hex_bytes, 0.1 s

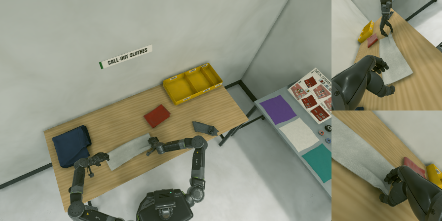R -52 1707 563, -2 100 3, -54 -3 84, 40, tips 14 19 124, 21 74 125, 4 74 126, -13 75 121, -27 77 109. L -420 1634 398, 7 100 5, -79 9 -61, 54, tips 15 -13 124, 21 -81 125, 4 -81 125, -12 -81 122, -28 -84 109. Base. Camera 1736, 3 88 47, 100 -4 0

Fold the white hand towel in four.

8047FB7A77F680E8018B980B7EA80080080080080080080080080080080581080080080080080080080070E800800800800800800800800800800800800800800800800800800
